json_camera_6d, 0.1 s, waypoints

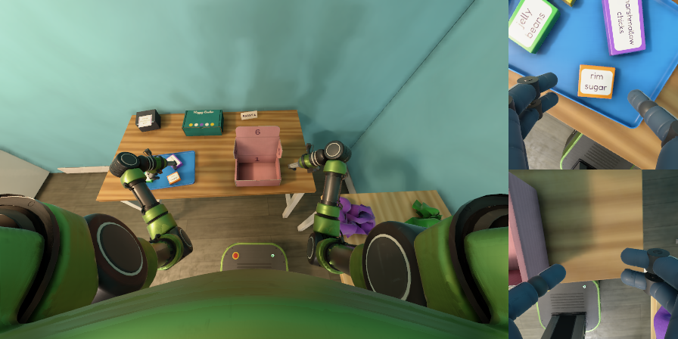R 233 -2 835, -1 26 96, 100 -2 2, 53, tips 0 -36 133, 12 34 134, -12 35 134. L -444 10 849, -15 26 95, 85 -46 26, 75, tips 0 46 145, 12 -45 147, -12 -45 147. Base. Head 0 61. Camera 848, 0 -49 -87
{"right": {"position": [0.233, -0.002, 0.835], "rotation": [-0.028, -0.964, 0.264, 1.000, -0.025, 0.016], "gripper": 0.053, "thumb": [0.000, -0.036, 0.133], "index": [0.012, 0.034, 0.134], "middle": [-0.012, 0.035, 0.134]}, "left": {"position": [-0.444, 0.010, 0.849], "rotation": [-0.503, -0.851, 0.154, 0.851, -0.457, 0.257], "gripper": 0.075, "thumb": [0.000, 0.046, 0.145], "index": [0.012, -0.045, 0.147], "middle": [-0.012, -0.045, 0.147]}, "base": [0.000, 0.000, 0.000], "head": [0.000, 1.060]}

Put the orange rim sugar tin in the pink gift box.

{"right": {"position": [0.232, -0.002, 0.836], "rotation": [-0.023, -0.964, 0.264, 1.000, -0.021, 0.012], "gripper": 0.054, "thumb": [0.000, -0.037, 0.133], "index": [0.012, 0.034, 0.134], "middle": [-0.012, 0.035, 0.133]}, "left": {"position": [-0.443, 0.009, 0.848], "rotation": [-0.503, -0.851, 0.151, 0.852, -0.459, 0.252], "gripper": 0.125, "thumb": [0.000, 0.073, 0.146], "index": [0.012, -0.074, 0.146], "middle": [-0.012, -0.073, 0.146]}, "base": [0.000, 0.000, 0.001], "head": [-0.003, 1.060]}
